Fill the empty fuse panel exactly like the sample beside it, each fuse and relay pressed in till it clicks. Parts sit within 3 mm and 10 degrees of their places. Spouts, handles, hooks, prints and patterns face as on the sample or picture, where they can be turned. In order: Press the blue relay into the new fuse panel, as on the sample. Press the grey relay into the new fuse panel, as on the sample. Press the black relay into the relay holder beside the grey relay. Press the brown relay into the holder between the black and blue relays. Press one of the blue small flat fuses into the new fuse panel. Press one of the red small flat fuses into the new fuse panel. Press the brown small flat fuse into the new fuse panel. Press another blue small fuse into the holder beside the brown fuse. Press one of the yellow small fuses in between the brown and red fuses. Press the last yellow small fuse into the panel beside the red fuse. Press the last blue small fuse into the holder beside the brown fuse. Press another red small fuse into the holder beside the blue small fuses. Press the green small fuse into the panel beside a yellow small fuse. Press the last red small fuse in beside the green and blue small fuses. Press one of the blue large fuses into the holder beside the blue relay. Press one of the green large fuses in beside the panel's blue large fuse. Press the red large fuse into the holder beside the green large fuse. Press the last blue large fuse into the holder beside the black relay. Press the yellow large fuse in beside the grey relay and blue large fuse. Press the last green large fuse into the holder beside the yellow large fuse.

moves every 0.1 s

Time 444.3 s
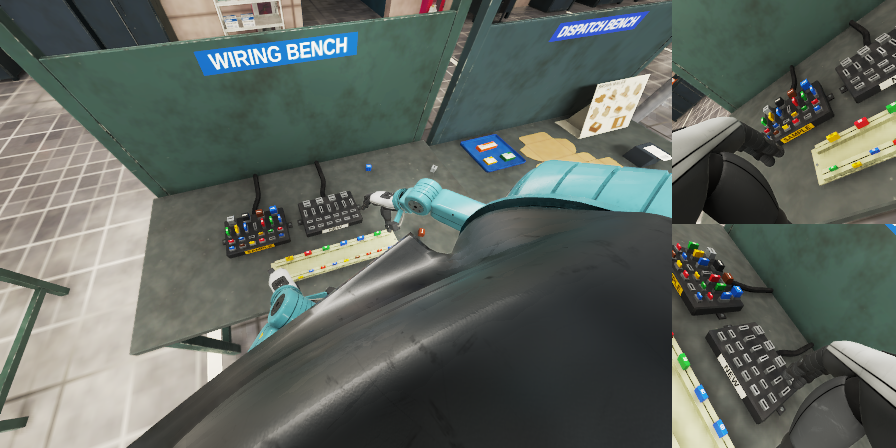C557 R534655355500600500439500579096t515488623i524605624m506606625e600588288 L469654293500600500561500421096t515512623i521394624m504394625e448612209

hold
hold
Ri501500500
Ri502500500m501500500
Rm502500500
Rm502500500
hold
Ri501500500
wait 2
Lt507496501i500497499m500499500
Lt537474501i501491496m500491499
Lt557443487i503475486m500478495
Lt549418466i505470479m500461483
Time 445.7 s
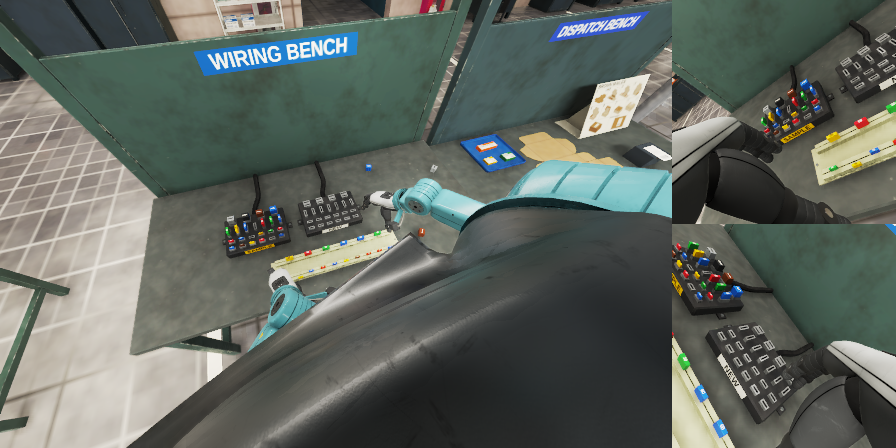C557 R534655355500600500439500579096t515488623i524605624m506606625e600588288 L469654293500600500561500421089t553488623i522385620m504383624e448612209

Lt510413453i504473478m500465479
Lt486439464i503484485
Lt479469482i501494494m500492492
Lt487490496i501497497m500499499
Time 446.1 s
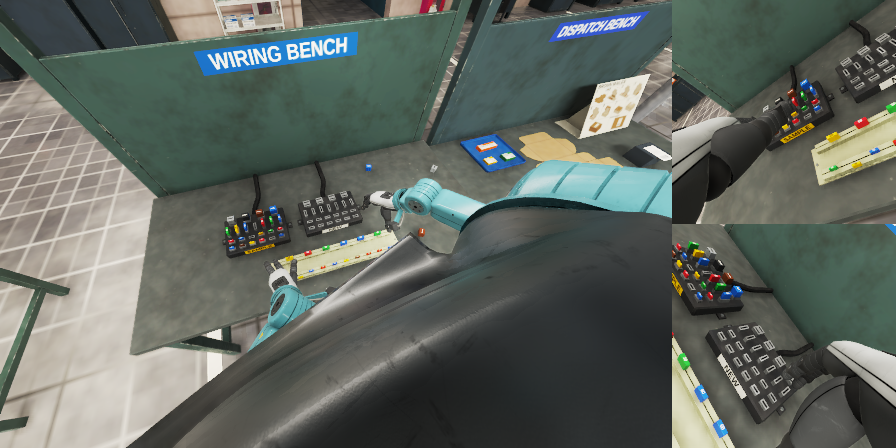C557 R534655355500600500439500579096t515488623i524605624m506606625e600588288 L469654293500600500561500421032t564401577i526359600m504348604e448612209

Lt494502506i501509508m500524517
Lt491511513i502515513m501582518
Lt484517515i502527518m501606478
Lt478517511m501578442
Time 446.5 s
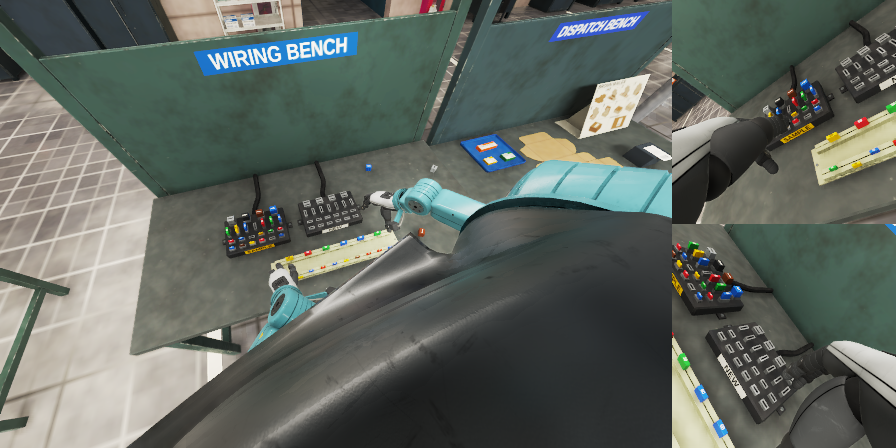C557 R534655355500600500439500579096t515488623i524605624m506606625e600588288 L469654293500600500561500421002t553406587i528370611m505406626e448612209

Lt483511505i501514507m501530446
Lt491503499i500506503
Lt496503501m500499493
Ri500498501 Lt500504501m500500497
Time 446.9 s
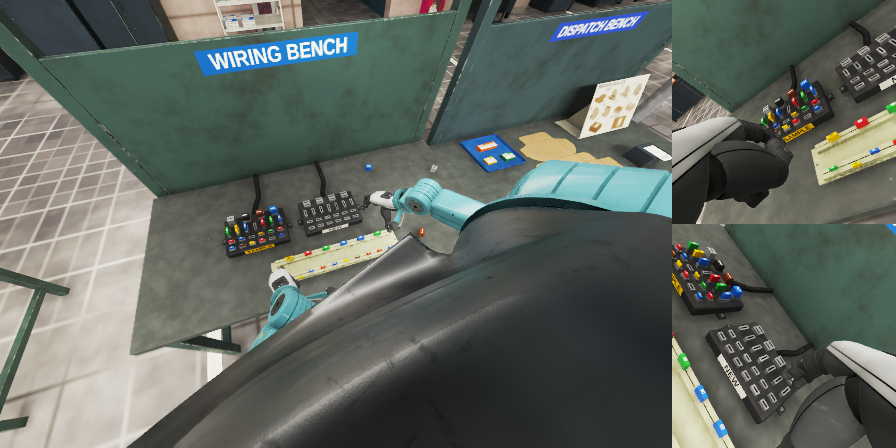C557 R534655355500600500439500579096t515488623i524605624m506606625e600588288 L469654293500600500561500421000t533418593i529389621m506460565e448612209

R502495502499500499500t500505501i500491501m500494500 L497495503500503500500
R504487506498500498500t500511501i500486501m500488500 L493487508500507500500t500502501
R508475512496500497500t500512501i500488500m500488500 L487477514500512500500
R511464517493500495500t500513500i500490500m500488500 L482469518500516500500
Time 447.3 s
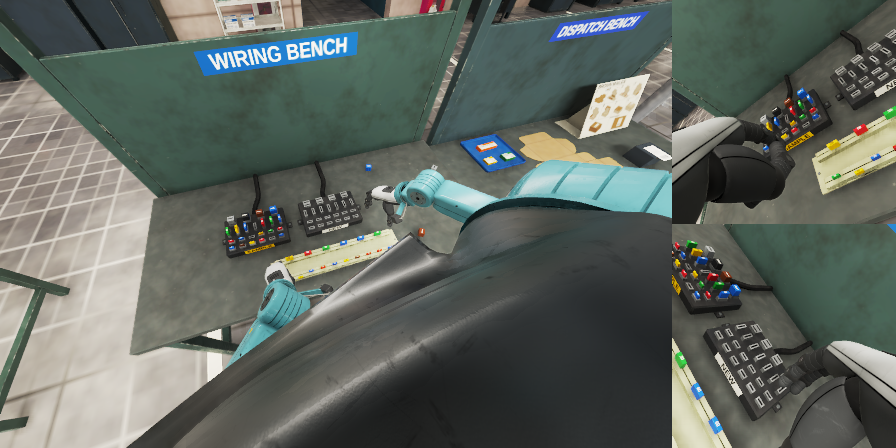C557 R535651357502600498439503579085t515496624i524593626m506598625e602585292 L467650295500600500555500417000t533422595i529390622m506460564e443611211

R513458520492500494500t500512500i500489500m500488500 L479465521500518500500
R514456520492500494500t500512500i500489500m500488500 L479464522500519500500
R515456520492500494500t500512500i500489500m500488500 L479464521500519500500e468485522
R515455521491500494500t500511500i500495500m500488500 L480464521500519500500
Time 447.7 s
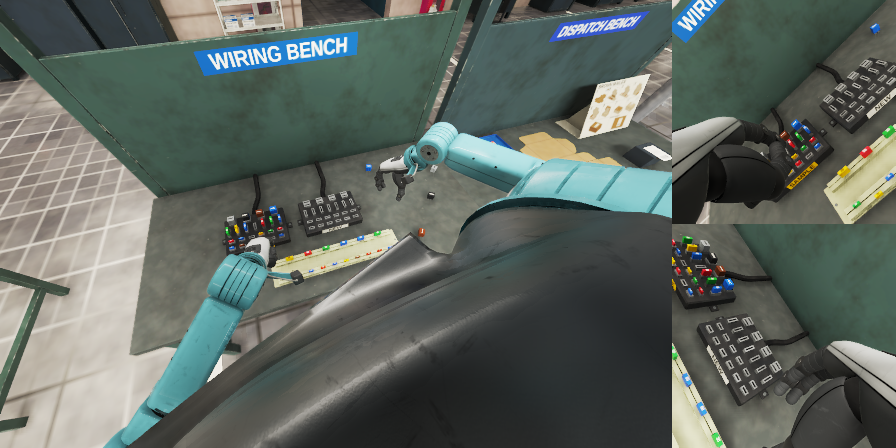C557 R542631366512598485440519578052t515513624i524579626m506581625e605571306 L457633305500600500527500404000t533422595i529390622m506460564e431606219

R514455521491500494500t500509500i500494500m500495500 L480464521500519500500
R514456521492500494500t500502500m500495500 L480464521500519499500
R514459519492500494500t500503500 L479464521500519499500
R513463517493500494500t500505499i500496499m500495499 L479464521500519500500
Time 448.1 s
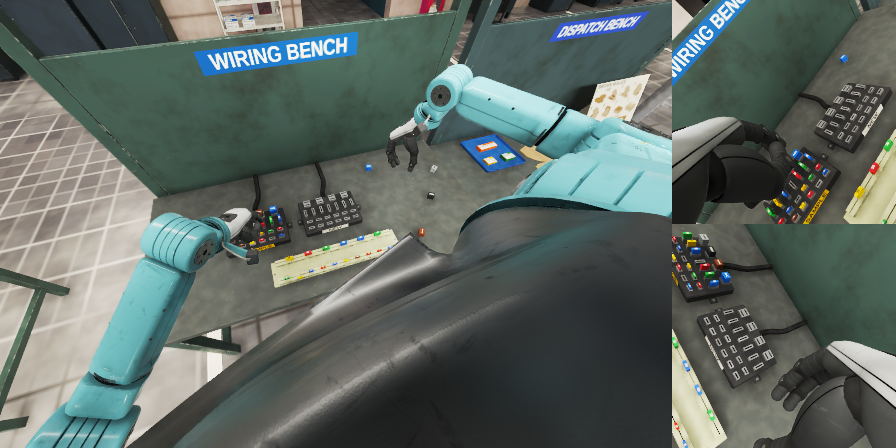C557 R548612374520594473442534574039t515520625i524573626m506573625e603556317 L448618314500600500499500400000t533422595i529390622m506460564e419598229

R510471514495500496500t500502500i500499500m500499500 L480464521500519500500
R507480509497500497500 L480464521500519500500
R504489505498500498500 L480465521500519500500
L481466520500518500500
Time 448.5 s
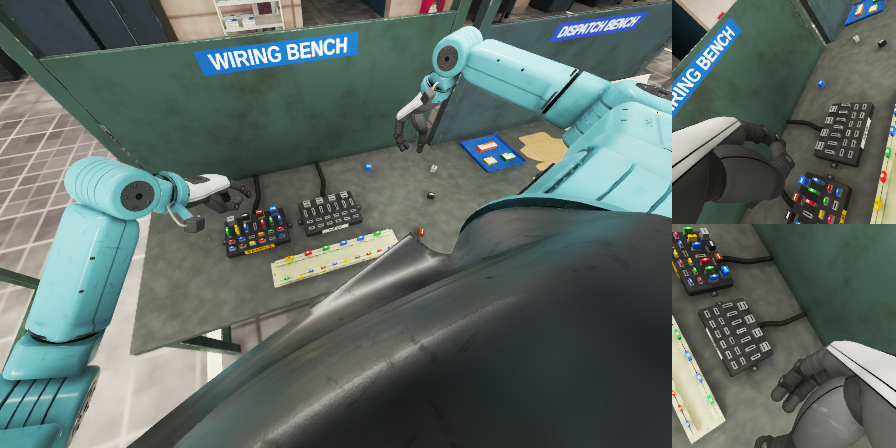C557 R552602378525591468444540572035t515522624i524572626m506572625e601549322 L439602323499600500470500404000t533422595i529390622m506460564e411585239

R500500500 L485472516500515499500
L489480511500510499500
L494489506500506500500
L498496502
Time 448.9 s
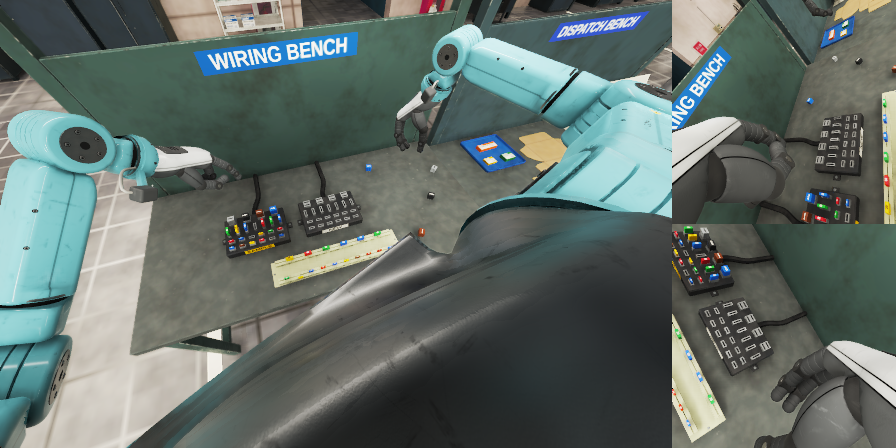C557 R552602378525591468444541572035t515522624i524572626m506572625e601549322 L434593328500600500455500411000t533422595i529390622m506460564e408576245

hold
hold
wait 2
R500501500 L500501500
R500504500e500503500 L500504500e500504500
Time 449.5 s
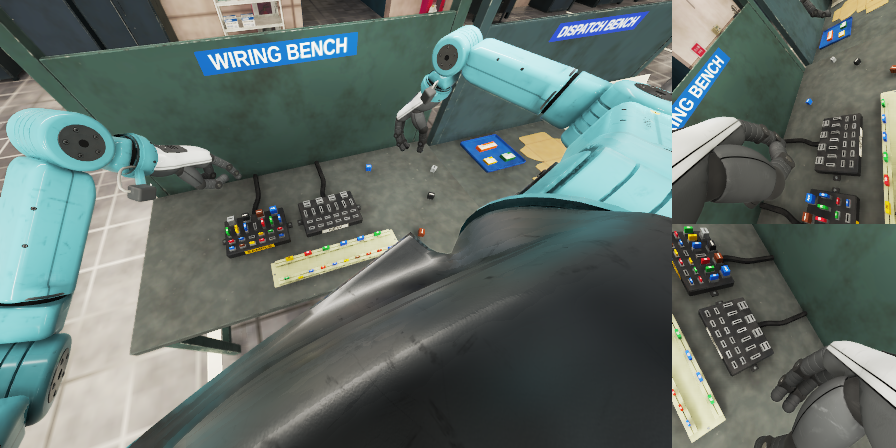C557 R552602378525591468444541572035t515522624i524572626m506572625e601549322 L434593328500600500454500411000t533422595i529390622m506460564e408576245

R500508500e500508500 L500508500e500508500
R500511500e500512500 L500512500e499512501
R500515500e500515500 L500515501e499515501
R500519500e500519500 L500519500e500519501
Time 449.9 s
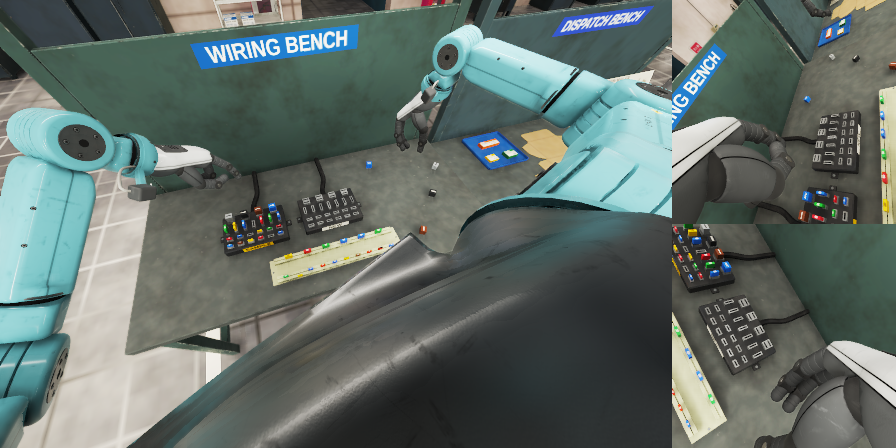C557 R552602378525591468444541572035t515522624i524572626m506572625e601548322 L434593328500600500455500411000t533422595i529390622m506460564e408575245

R500522500e499521500 L500521500e500521500
R500525500e499523500 L500525500e500523499
R500525500e499523500 L500526500e500523499
R500524500e500522500 L500524500e500522499
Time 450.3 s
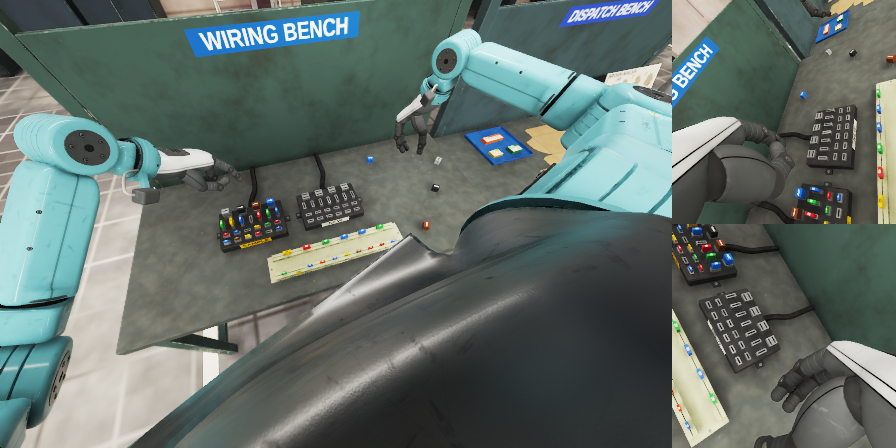C557 R552603378525591468444541572035t515522624i524572626m506572625e601550322 L434595328500600500455500411000t533422595i529390622m506460564e408577245

R500520501e500519501 L500519500e499520500
R500520501e500520501 L500520500e499521501
R500521500e500521500 L500521500e499522501
R500522500e500522500 L500522500e499522500
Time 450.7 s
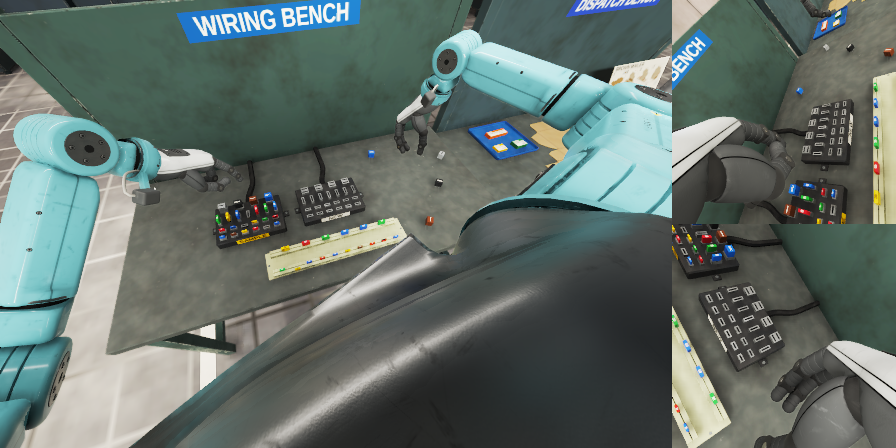C557 R552603378525591468444541572035t515522624i524572626m506572625e601548322 L435595328500600500455500411000t533422595i529390622m506460564e408576245

R500521500e500521500 L500522500e500522500
R500520500e500520500 L500521500e500521500
R500520500e500519501 L500519500e499520501
R500519500e500519501 L500519500e499520501
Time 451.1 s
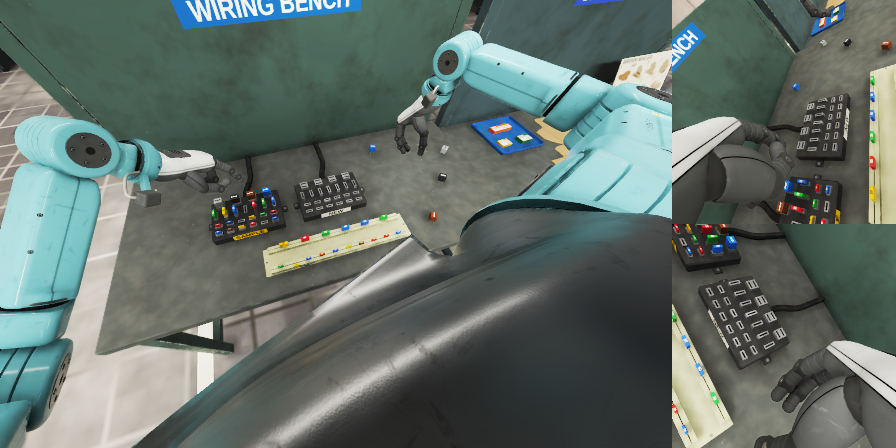C557 R553604377525591468444541572035t515522624i524572626m506572625e602548321 L435595327500600500455500411000t533422595i529390622m506460564e408576244

R500519500e500520500 L500520500e499520501
R500519500e500520500 L499519500e499520501
R500520500e500520501 L499519500e499520501
R500520500e500521501 L500520500e499520501
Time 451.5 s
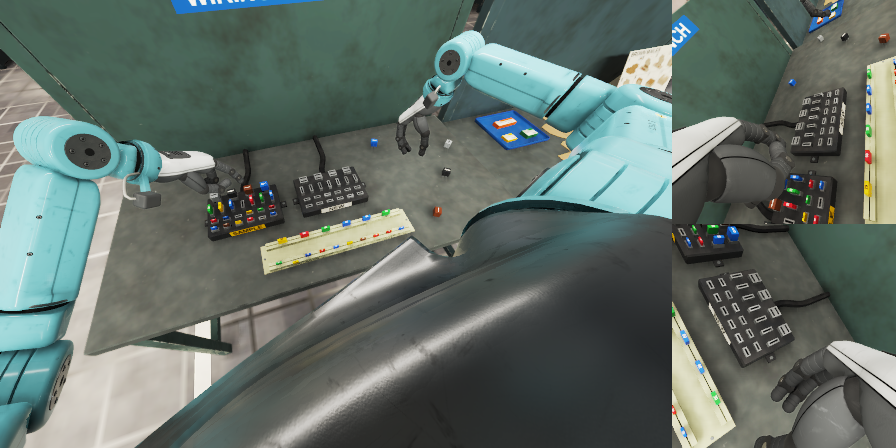C557 R553603377525591468444541572035t515522624i524572626m506572625e602550321 L435595327500600500454500411000t533422595i529390622m506460564e408578244

R500520500e499522500 L500520500e499520501
R500519500e499522500 L500519500e499520501
R500519500e499521501 L500519500e498520501
R500521500e499523500 L500521500e498521501
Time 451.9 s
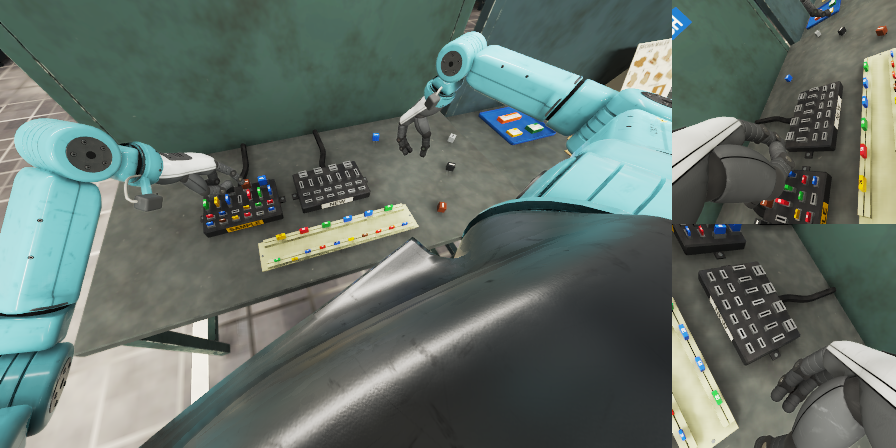C557 R554604376525591468444541572035t515522624i524572626m506572625e603550320 L436595326500600500455500411000t533422595i529390622m506460564e409577243

R500521500499500500500e499524500 L500521500e499521502
R500519500e499524500 L500519500e499521502
R500519500e499525500 L500519500e498521502
R500520500e499526500 L500520500e498521502
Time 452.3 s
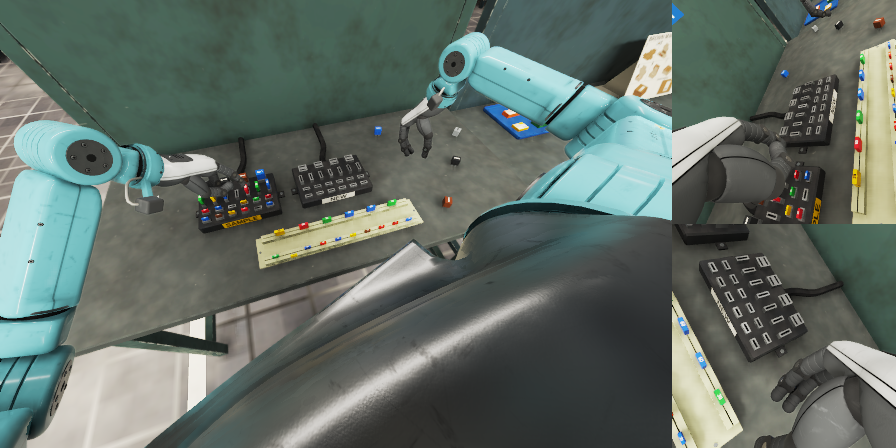C557 R555603374525591467444541572035t515522624i524572626m506572625e603551319 L437595324500600500455500411000t533422595i529390622m506460564e409578242

R500521500e499526500 L500521500e498521502
R500520500e499526499 L500520500e498521502
R500520500e499526499 L500520500e498521502
R500520500e499526500 L500520500e498521502
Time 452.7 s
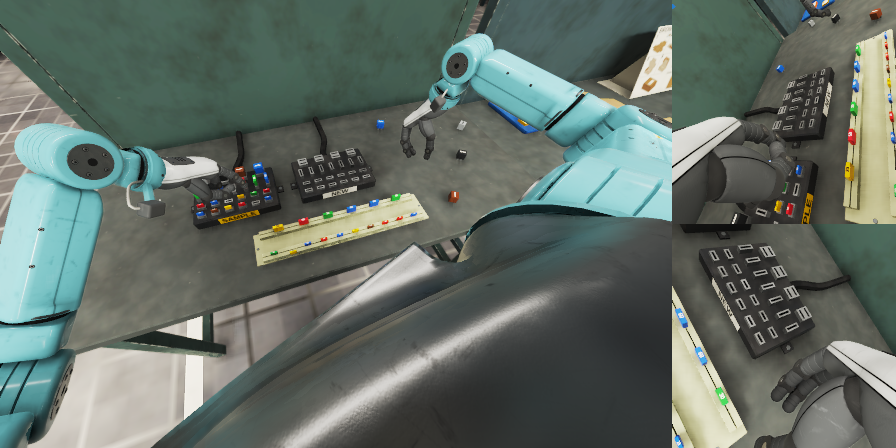C557 R556604373525591467444541572035t515522624i524572626m506572625e604554317 L438595323500600500455500411000t533422595i529390622m506460564e409578241

R500519499e499526500 L500519500e497521503
R500521500e498528500 L500520500e497522503
R500521500e498529500 L500521500e497523502
R500519500e498529500 L500519500e497522503
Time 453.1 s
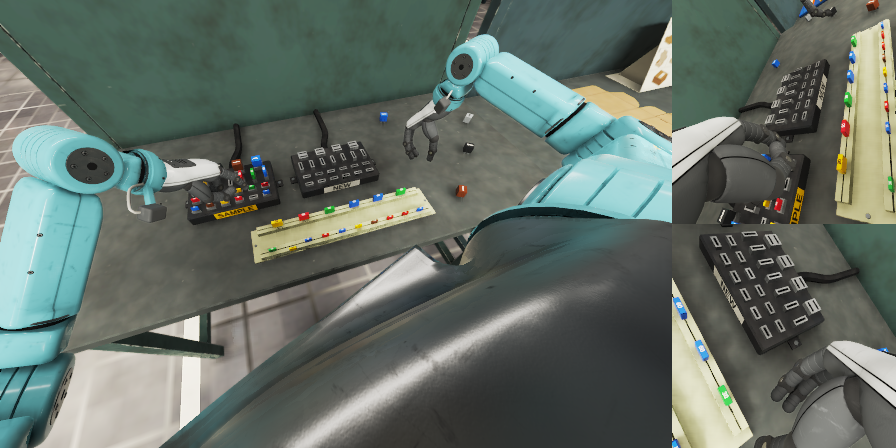C557 R557603371525591467444541572035t515522624i524572626m506572625e604558315 L439595321500600500455500411000t533422595i529390622m506460564e409580241

R500515500e498527500 L500515500e497520504
R500511500e498521500 L500511500e497515504
R500507500e499514500 L501507500e498509502
Re499508499
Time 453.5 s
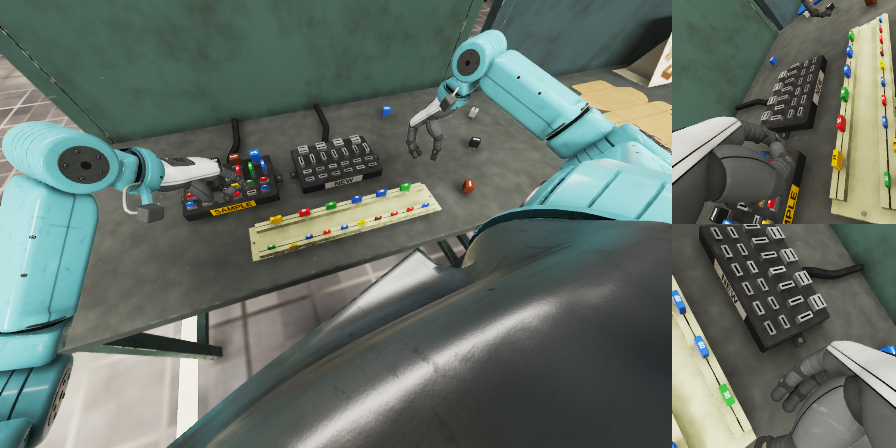C557 R559601369525591467444541572035t515522624i524572626m506572625e605560314 L441592320500600500455500411000t533422595i529390622m506460564e409579240

hold
R500502499500500500500
R500502500
hold
hold
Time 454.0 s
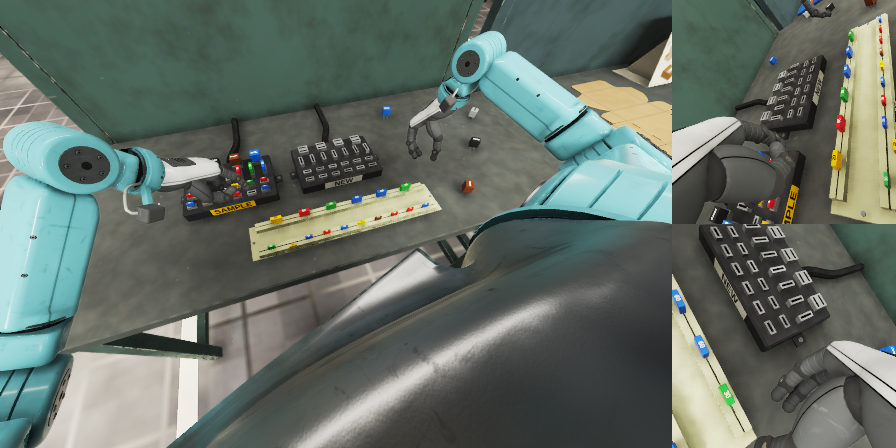C557 R559601369525591468444541572035t515522624i524572626m506572625e605561313 L441592320500600500455500411000t533422595i529390622m506460564e409579240

B501496500
B504486500
B508474500
B512462500
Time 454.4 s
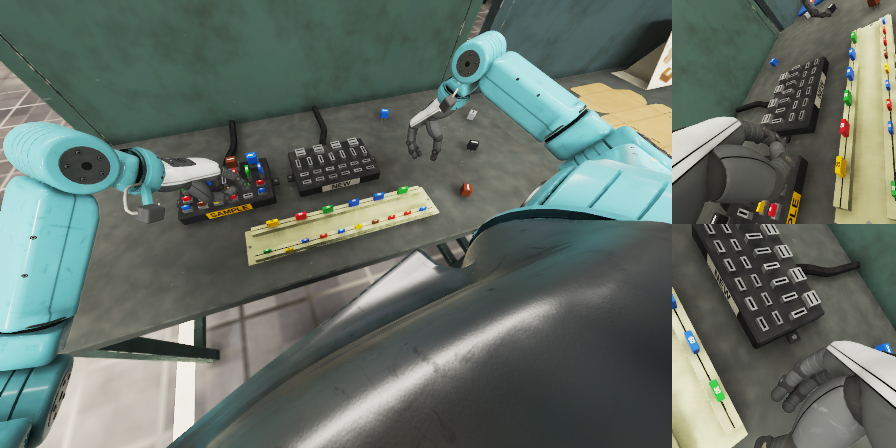C557 R559601370525591468444541572035t515522624i524572626m506572625e605561314 L441592320500600500455500411000t533422595i529390622m506460564e409580241

L501501502 B515453500
B517446500
B518443500
B518442500
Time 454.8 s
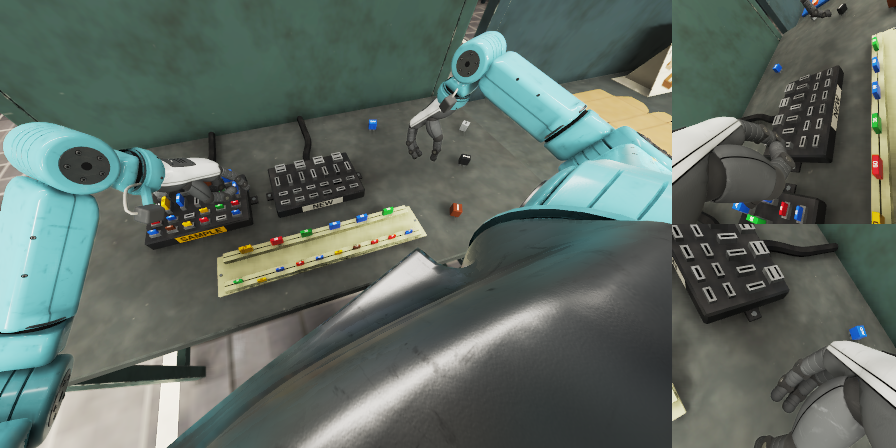C557 R559601370525591468444541572035t515522624i524572626m506572625e605561314 L441593320500600500455500411000t533422595i529390622m506460564e409579240

B517443500
B516448500
B514455500
B511464500
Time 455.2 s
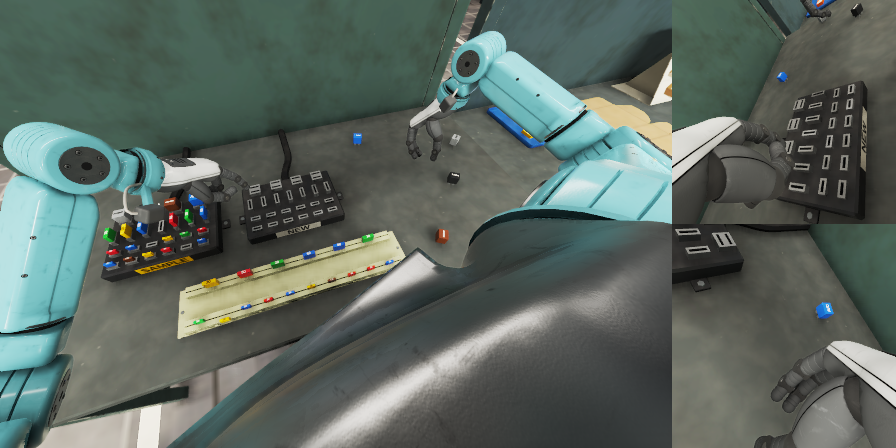C557 R559602369525591467444541572035t515522624i524572626m506572625e604561313 L441593319500600500455500411000t533422595i529390622m506460564e409579240

B508475500
B504487500
hold
hold
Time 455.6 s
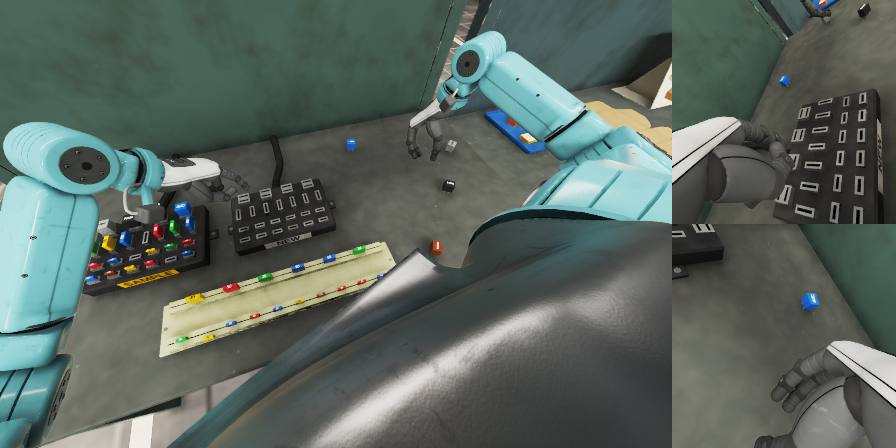C557 R559602369525591467444541572035t515522624i524572626m506572625e604561313 L441593319500600500455500411000t533422595i529390622m506460564e409579240

hold
hold
hold
hold
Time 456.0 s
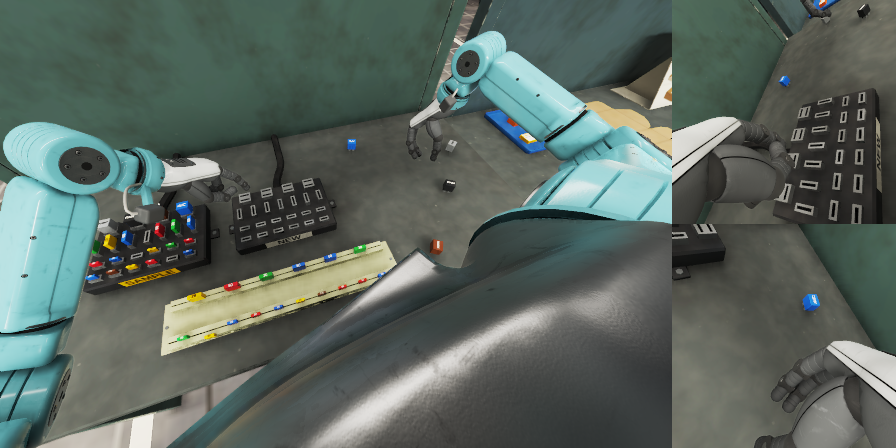C557 R559602369525591467444541572035t515522624i524572626m506572625e605561313 L441593320500600500455500411000t533422595i529390622m506460564e409579240

hold
B498497503
B494486510
B488472520
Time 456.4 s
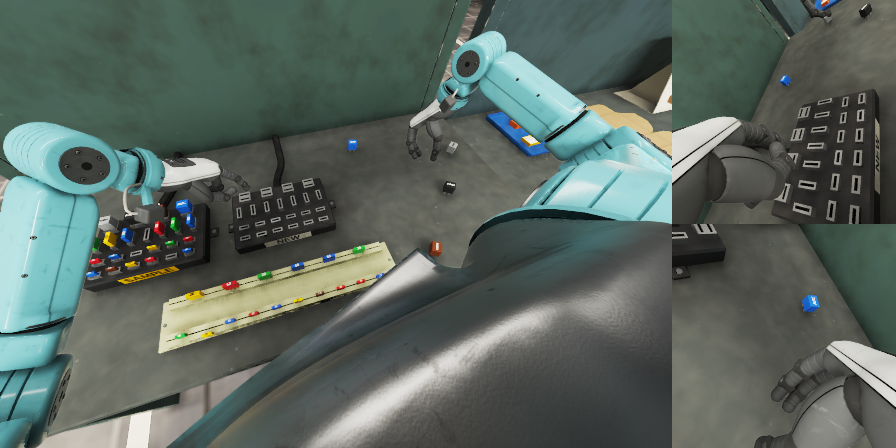C557 R559601370525591468444541572035t515522624i524572626m506572625e605561313 L441593320501600500455500411000t533422595i529390622m506460564e409579241

B483459529
B480452534
B480450536
B481453534
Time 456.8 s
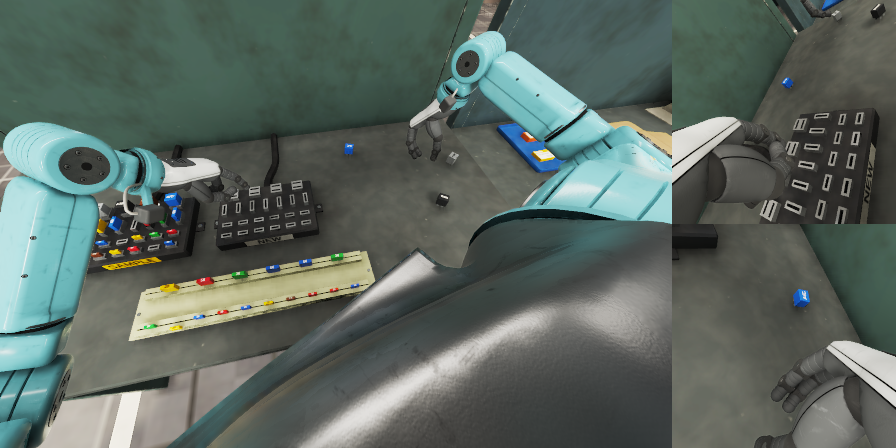C557 R559601370525591467444541572035t515522624i524572626m506572625e603561312 L441593320500600500455500411000t533422595i529390622m506460564e406580241

B484461528
B489474519
B495489509
hold
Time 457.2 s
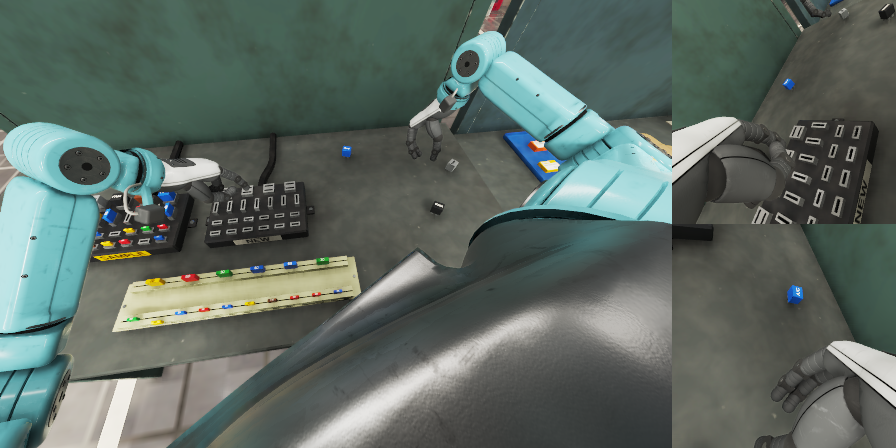C557 R559602369525591467444541572035t515522624i524572626m506572625e604561313 L441593320500600500455500411000t533422595i529390622m506460564e409579240

hold
hold
hold
hold
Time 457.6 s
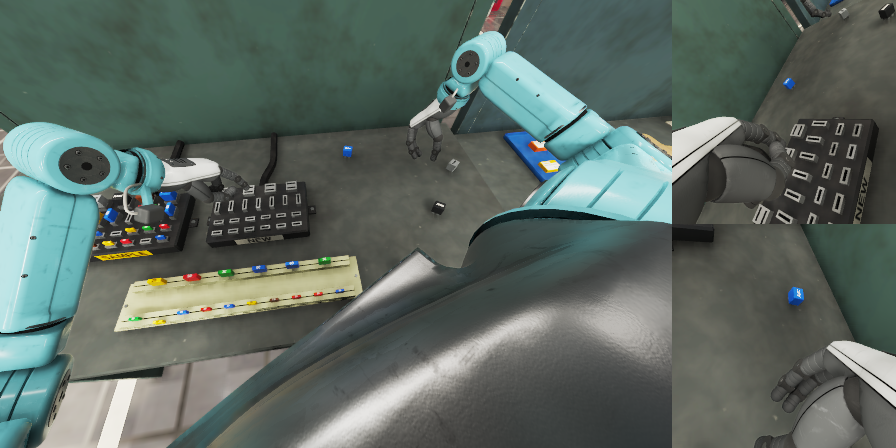C557 R559602369525591467444541572035t515522624i524572626m506572625e604561313 L441593320500600500455500411000t533422595i529390622m506460564e409579240

hold
R492502505502497500500t500499500i500501500m500502500
R484506511505493501500t500498500i500502500
R476508518507489502500m500502500
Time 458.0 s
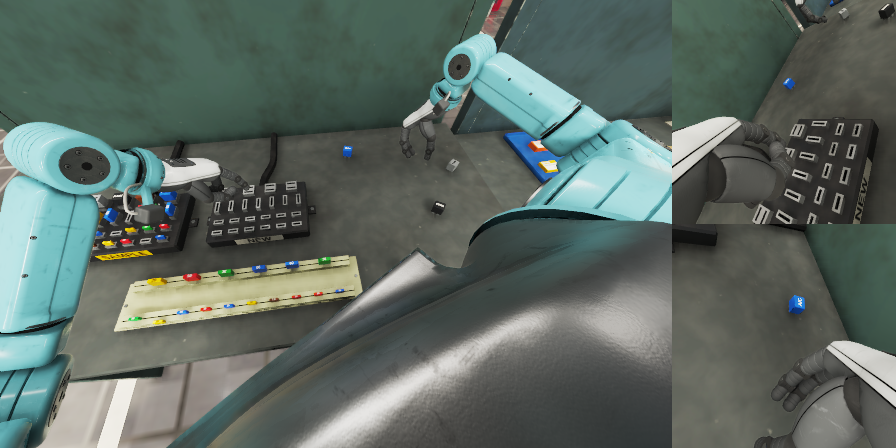C557 R555603372526592472440538570037t515521624i524573626m506573625e604560315 L441593320500600500455500411000t533422595i529390622m506460564e409579240

R470510521509486502500
R467511523510485503500
R466512524510485504500
R466512524510485504500
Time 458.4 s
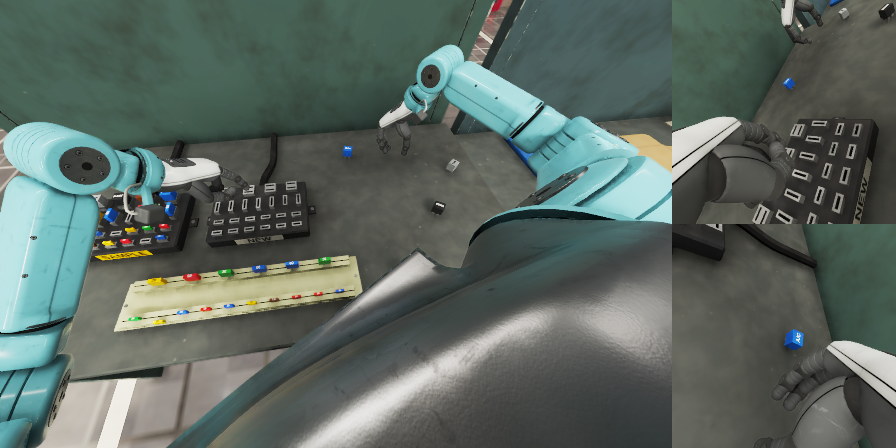C557 R542608382526596490425527560039t515520624i524574626m506574625e596562322 L441593320500600500455500411000t533422595i529390622m506460564e409579240

R466512524510485505500
R467512523510485505500
R468512523509485505500
R468512523509485506500
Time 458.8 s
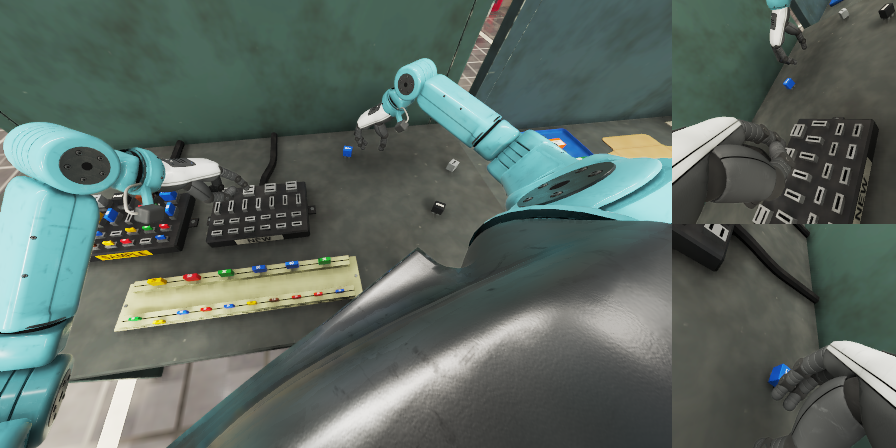C557 R527613393520598508412514544039t515520624i524574626m506574625e585571326 L441593320500600500455500411000t533422595i529390622m506460564e409579240

R468512524509485506500
R470512523508486506500
R472511521507487506500
R479509515505490505500
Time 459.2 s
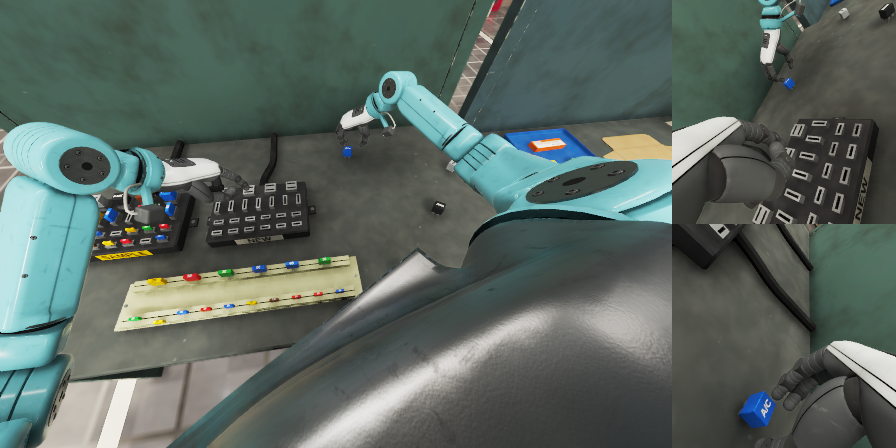C557 R512618404506597523403501524039t515520624i524574626m506574625e572576330 L441593320500600500455500411000t533422595i529390622m506460564e409579240

R486505510504493504500
R494502505
R498500502
hold
hold
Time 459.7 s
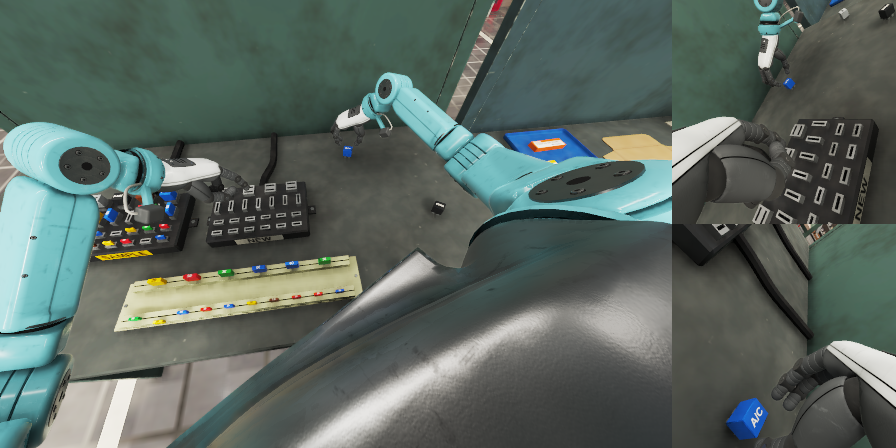C557 R510619406503597526402497520039t515520624i524574626m506574625e568576331 L441593320500600500455500411000t533422595i529390622m506460564e409579240

R500504496
R500508492500499500500
R500511493
R499513496t500503500i500496500m500497500
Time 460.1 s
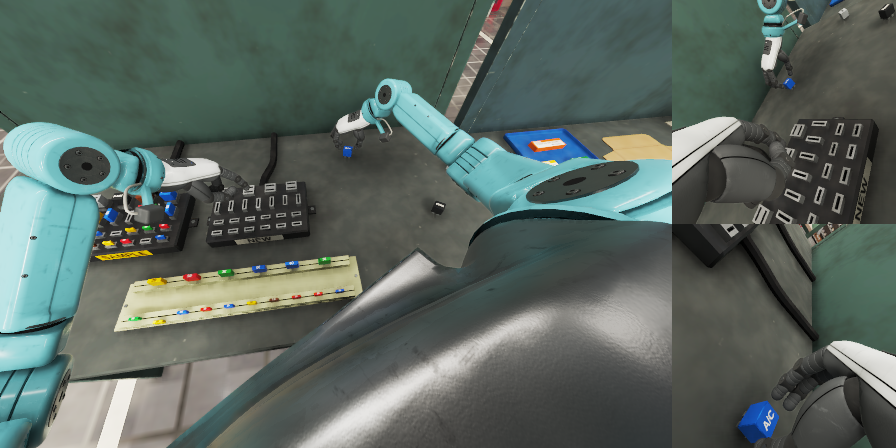C557 R510622404502597526402497519039t515520624i524574626m506574625e569578329 L441593320500600500455500411000t533422595i529390622m506460564e409579240

R499511499t500506500i500494500m500495500
R500508500i500494500m500495500
Rt500505500i500494500m500495500
Rt500504500i500494500m500495500
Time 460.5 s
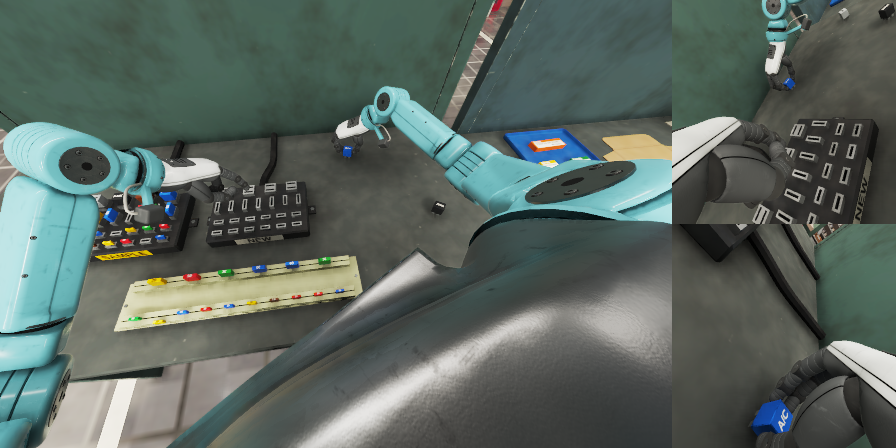C557 R509626404502597526402497519028t515525624i524567626m506568625e569579329 L441593320500600500455500411000t533422595i529390622m506460564e409579240

Rt500504500i500499500m500495500
Rt500499500m500494500
Rt501507498i499495498m500497498
R500499500t501515496i499491498m500495497
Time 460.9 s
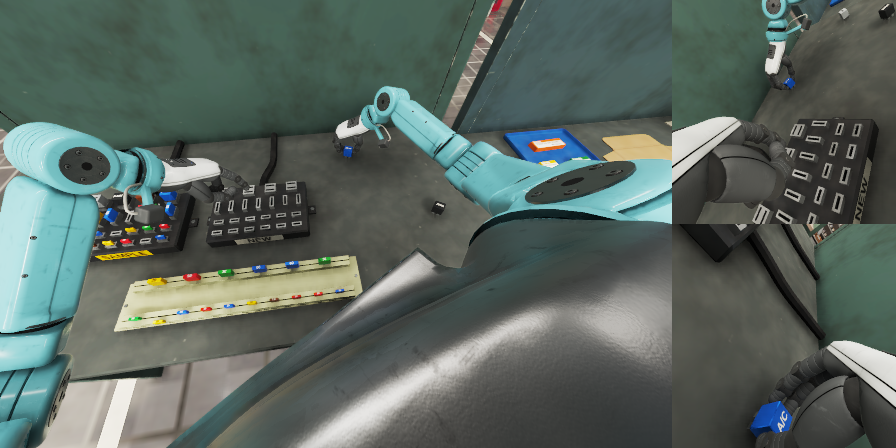C557 R509626404502597526402497519025t515525625i524565626m506565626e569579329 L441593320500600500455500411000t533422595i529390622m506460564e409579240

R500493499500501500500t502521494i499489497m500493496
R500485497500504500500
R498485489500510500500
R496489481500515500500i498490497
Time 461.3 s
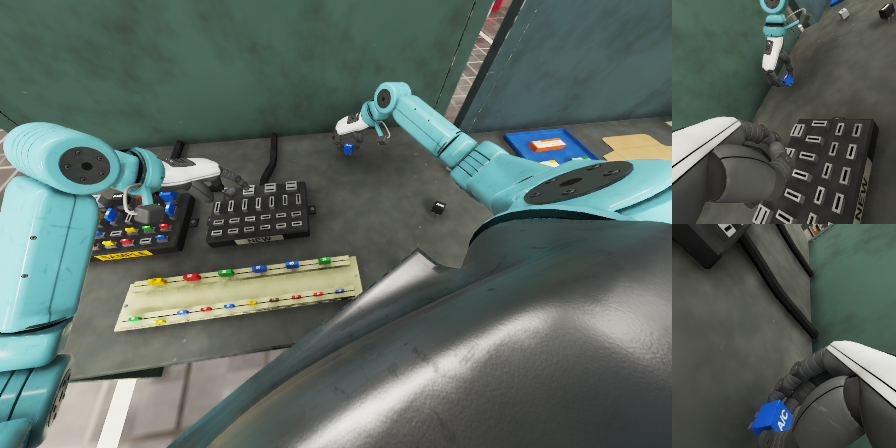C557 R509621401504597526403498526023t515527624i525564626m507565625e572579328 L441593320500600500455500411000t533422595i529390622m506460564e409579240

R496493477500518500500
R495495476500518500500
R495497475500518501500
R495498475500519501500
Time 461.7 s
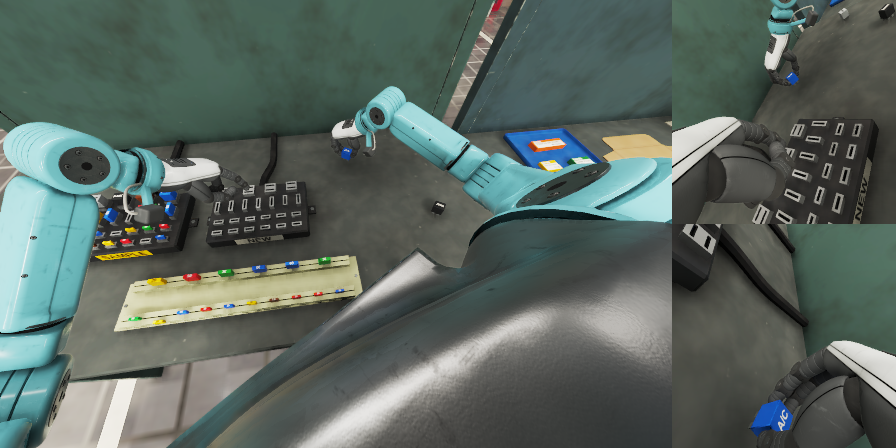C557 R508619391511596524413497550023t515527624i524564626m507565625e578582323 L441593320500600500455500411000t533422595i529390622m506460564e409579240

R495499475499519500500
R495499475500519500500
R496500475500519501500
R496501475500519501500
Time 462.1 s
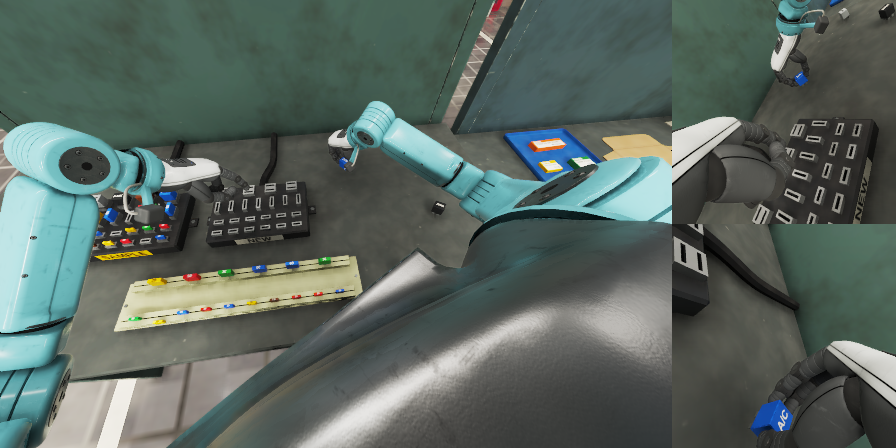C557 R506618380516597520431497572023t515527624i524564626m507565625e577588318 L441593320500600500455500411000t533422595i529390622m506460564e409579240

R496502475500519500500
R495502476500518499500
R495502476500518499500
R495502476500519500500
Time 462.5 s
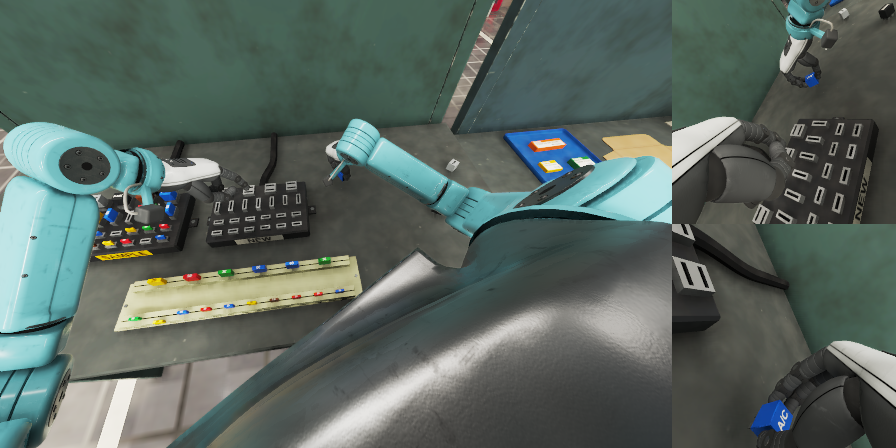C557 R504619369522596515454496589023t515527624i524564626m507565625e570594313 L441593320500600500455500411000t533422595i529390622m506460564e409579240

R496504475500519500500
R496505475500518500500
R496507476500518500500
R496509479500517500500
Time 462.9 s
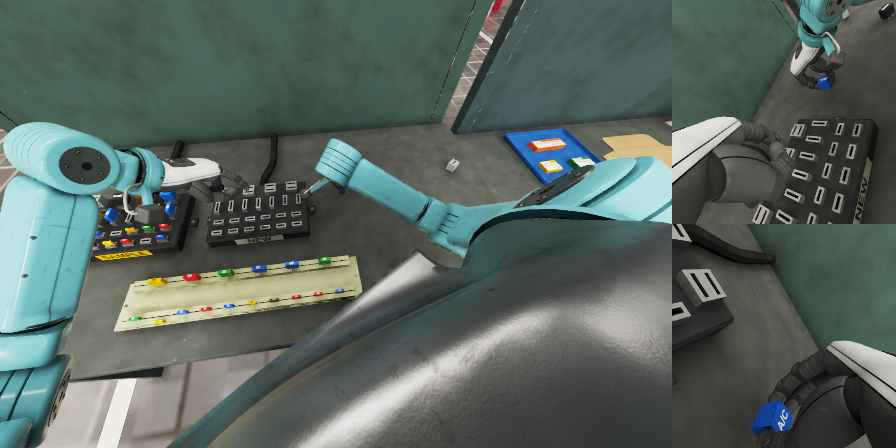C557 R503621358524597509480496598023t515527624i524564626m507565625e561600308 L441593320500600500455500411000t533422595i529390622m506460564e409579240

R497511486500513499500
R499512493500508499500
R500508497
hold
